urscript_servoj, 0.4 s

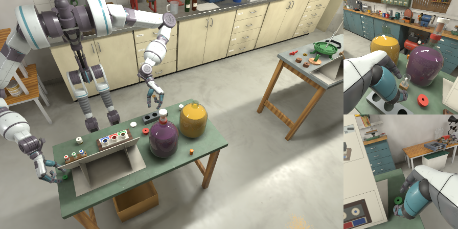R joints 15 51 -29 97 30 -22 78, 647 -328 32, 31 62 -72, 89 -45 0, 25, tips 21 27 153, 22 89 155, 8 55 93. L joints -9 75 -22 133 -8 -52 139, 481 344 162, 46 -45 -77, -70 -71 -1, 23, tips 21 -27 154, 22 -88 155, 8 -54 93. Torso joints 549. Base. Camera 1442 -16 1185, -60 31 -74, 45 89 1
servoj([0.2561, 0.8868, -0.4988, 1.6845, 0.5162, -0.3818, 1.3656]) # right
rq_move(202) # right
set_thumb([0.021, 0.027, 0.153]) # right
set_index([0.022, 0.089, 0.155]) # right
set_middle([0.008, 0.055, 0.093]) # right
servoj([-0.1614, 1.3081, -0.3837, 2.3219, -0.1447, -0.9059, 2.4232]) # left
rq_move(205) # left
set_thumb([0.021, -0.027, 0.154]) # left
set_index([0.022, -0.088, 0.155]) # left
set_middle([0.008, -0.054, 0.093]) # left
set_torso([0.549])
set_base([0.000, 0.000, 0.0000])

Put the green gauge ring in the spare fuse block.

servoj([0.2670, 0.8546, -0.5082, 1.6505, 0.5021, -0.3726, 1.3528]) # right
rq_move(203) # right
servoj([-0.1600, 1.3074, -0.3842, 2.3214, -0.1437, -0.9054, 2.4218]) # left
rq_move(204) # left
set_thumb([0.021, -0.028, 0.154]) # left
set_middle([0.008, -0.055, 0.093]) # left
set_base([0.000, 0.000, -0.0001])
